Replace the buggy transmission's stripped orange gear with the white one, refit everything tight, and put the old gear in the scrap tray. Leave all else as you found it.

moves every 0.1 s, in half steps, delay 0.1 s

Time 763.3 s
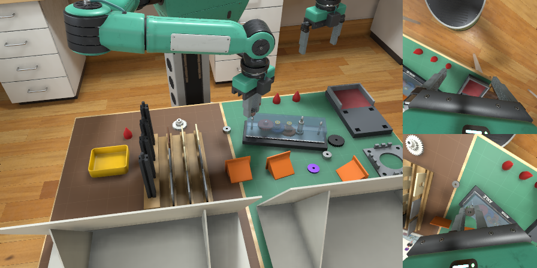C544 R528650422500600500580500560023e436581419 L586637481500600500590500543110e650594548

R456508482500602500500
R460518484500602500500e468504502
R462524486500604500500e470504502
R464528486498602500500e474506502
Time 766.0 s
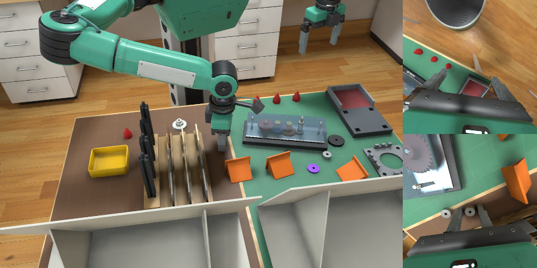C544 R510670414500600500484500401038e420587420 L586637481500600500590500543110e650595548

R506468504500500500536
R520452504
R540436504e536464498
R560426508e558462496
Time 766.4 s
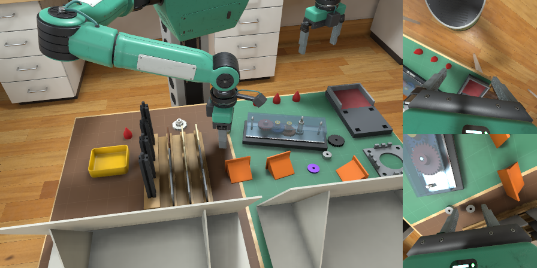C544 R511664414500600500484500401067e421585420 L586636481500600500590500543110e650595548

R580434512e578468496
R598458514
R610480514
R614490514500502500500
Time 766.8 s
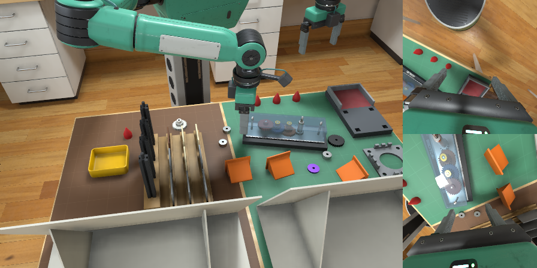C544 R527652416500600500484500401074e435578420 L586637481500600500590500543110e650595548

R604498514
R584506514
R556512510
R530520504
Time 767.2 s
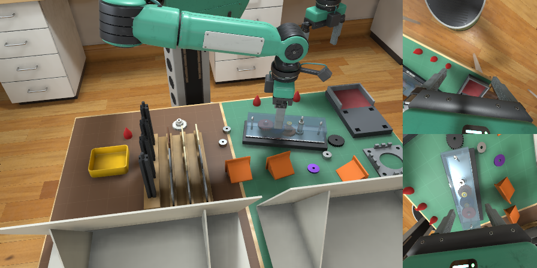C544 R549651419499600500483500402074e457579421 L586637481500600500590500543110e650594548

R512518500
hold
R498500502
hold
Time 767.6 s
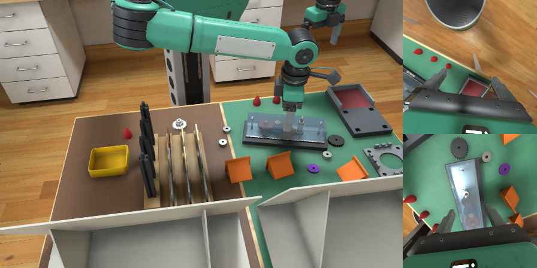C544 R553655419500600500483500402074e462582421 L586637481500600500590500543110e650594548

hold
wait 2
R496498500
hold
hold
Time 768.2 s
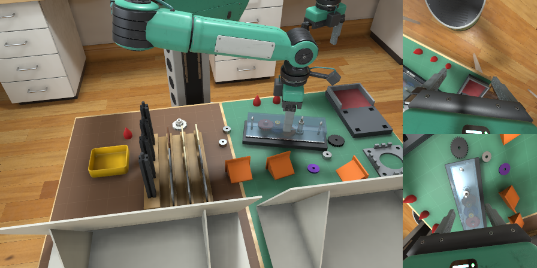C544 R553654419500600500483500402074e461582421 L586637481500600500590500543110e650594548

hold
R498504502
R498512502
R498520502
R498522502
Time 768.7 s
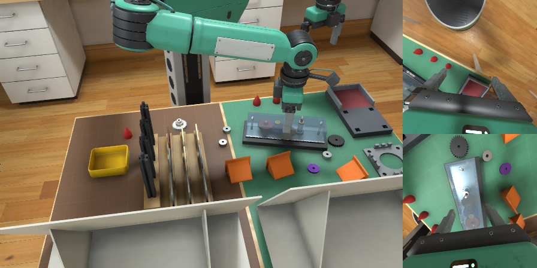C544 R553656420500600500483500402074e461582421 L586637481500600500590500543110e650594548

R498518502
R498510502
R496504502
R496502502
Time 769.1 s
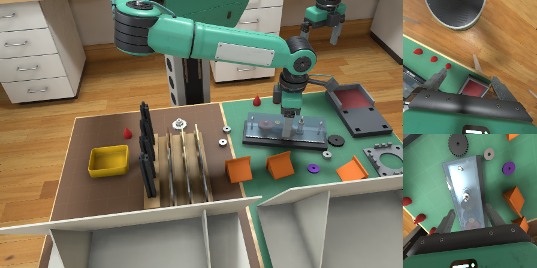C544 R553660420500600500483500402074e462584421 L586637481500600500590500543110e650594548

hold
R498500500500500500460
R498498500500500500460
R498498500500500500460
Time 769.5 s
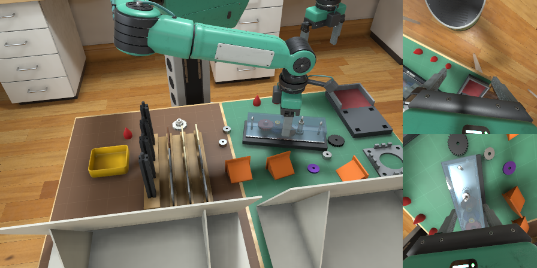C544 R553660420500600500483500402057e462585421 L586637481500600500590500543110e650594548

R498498502500500500490
R498496502500500500490
R498484502500500500490
R498468500
R498450500e498470504
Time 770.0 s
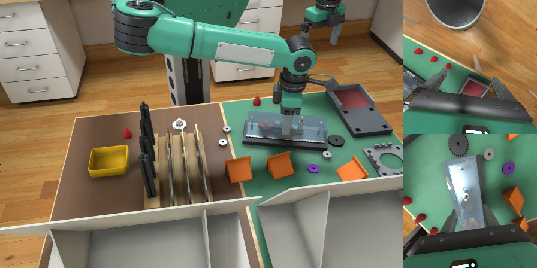C544 R553659420500600500483500402057e462584421 L586637481500600500590500543110e650594548

R498436502
R498430502
R498432504
R502442514
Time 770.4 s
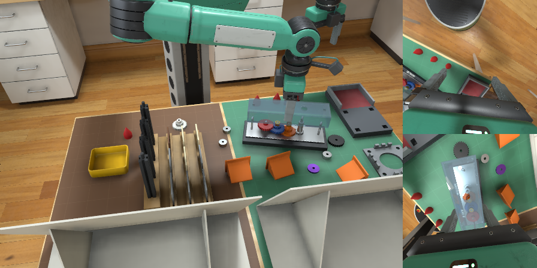C544 R553646420500600500483500402057e461577422 L586637481500600500590500543110e650594548

R506458530
R514486552
R518514566
R518546566
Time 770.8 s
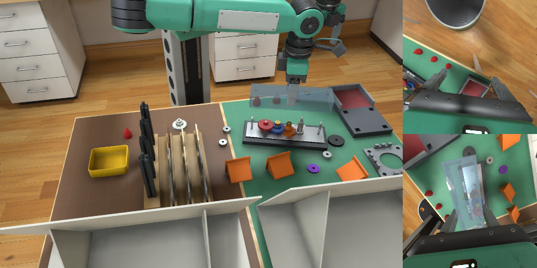C544 R555640427500600500483500402057e462573423 L586637481500600500590500543110e650594548

R514566554
R510576544500498498500
R508576538
R506566530
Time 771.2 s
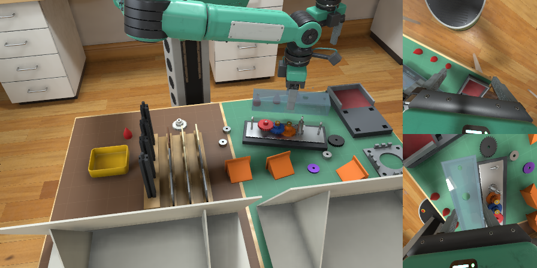C544 R559654438500600500483500401057e468578424 L586637481500600500590500543110e650594548

R504554522
R502536512
R498522504
R498510502
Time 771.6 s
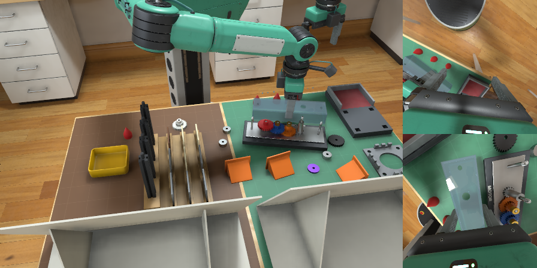C544 R560665442500600500483500401057e471585424 L586637481500600500590500543110e650594548

R498504502
hold
hold
R498500500500500500517
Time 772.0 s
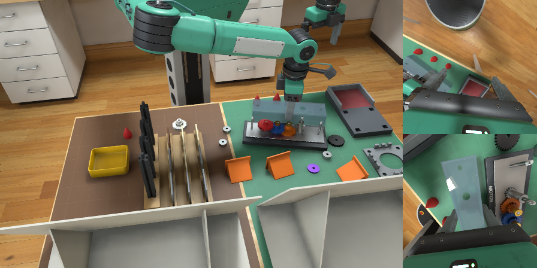C544 R560666442500600500484500401057e472586424 L586637481500600500590500543110e650594548

hold
hold
hold
R496496502
R496490500
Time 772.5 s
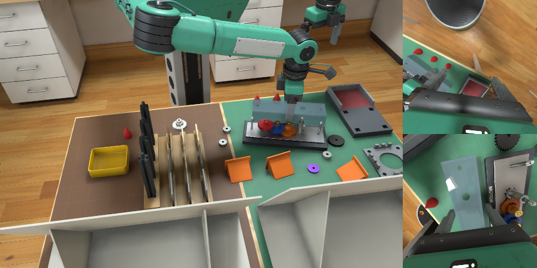C544 R560666442500600500484500401074e472586424 L586637481500600500590500543110e650594548

R498482500
R498472500e500484502
R498464498500500500460e498480502
R494458484498500500460e490478500
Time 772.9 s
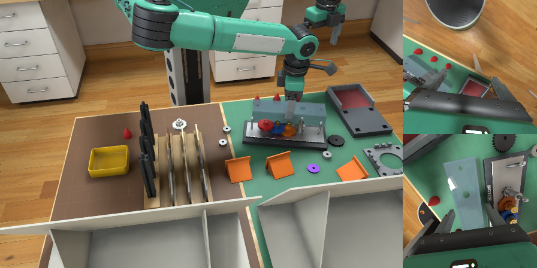C544 R560662442500600500484500401074e471584424 L586637481500600500590500543110e650594548

R490458464500502500460e484480498
R484458436e474488494
R480464416e470496492
R480482418
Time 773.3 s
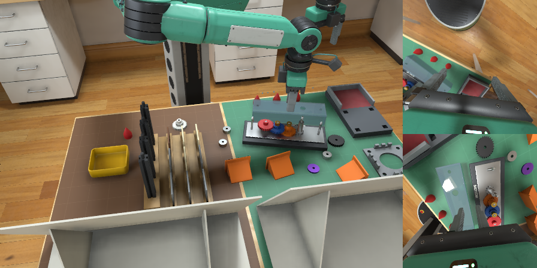C544 R558654432500600500483500402028e468579423 L586637481500600500590500543110e650594548

R484502432
R490516460
R494520480
R496512494
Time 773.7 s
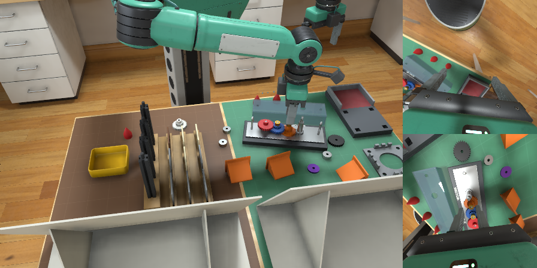C544 R555655420500600500483500401028e464581422 L586637481500600500590500543110e650594548

hold
hold
hold
R498506502
R500512502
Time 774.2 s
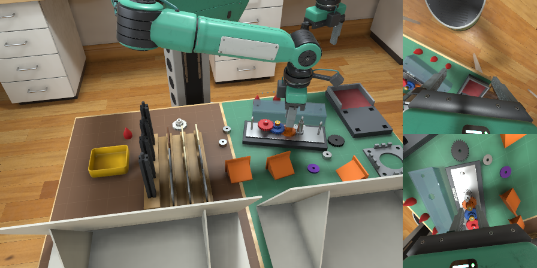C544 R555656419500600500483500402028e464582422 L586637481500600500590500543110e650594548

R498514502
R498508500
R498504500
R498502500
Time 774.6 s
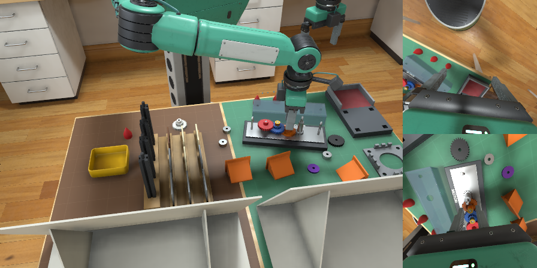C544 R555658419500600500483500402028e464583422 L586637481500600500590500543110e650594548

hold
hold
R498498502498500498472
hold
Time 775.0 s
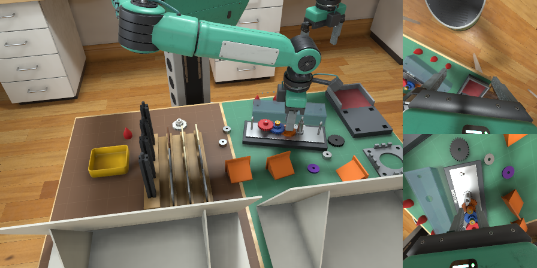C544 R556659419500600500483500402028e464584422 L586637481500600500590500543110e650594548

R496498500500500500500
hold
R498498502
hold
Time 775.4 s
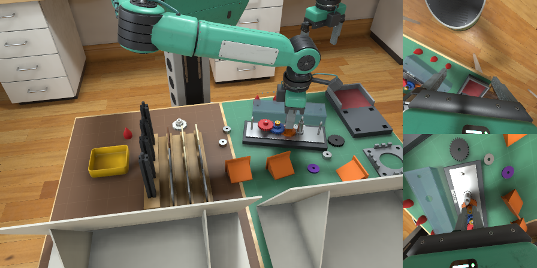C544 R555659419500600500483500402013e464584422 L586637481500600500590500543110e650594548

R498494502
R498490500
R498484500
R498480502
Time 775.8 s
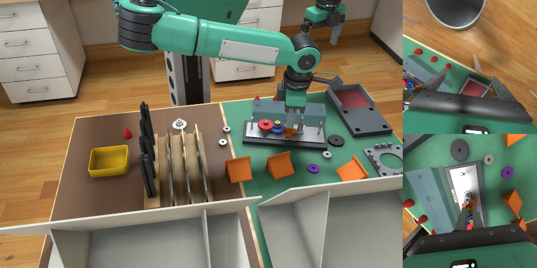C544 R556658419500600500483500401013e464583422 L586637481500600500590500543110e650594548

R486472502
R468466500
R438468496
R408482494
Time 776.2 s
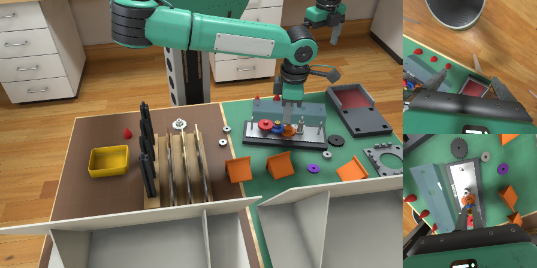C544 R552652419500600499483499401013e461580421 L586637481500600500590500543110e650594548

R390498494
R384504492e394498494
R392522492e404506498
R408552496e424520500
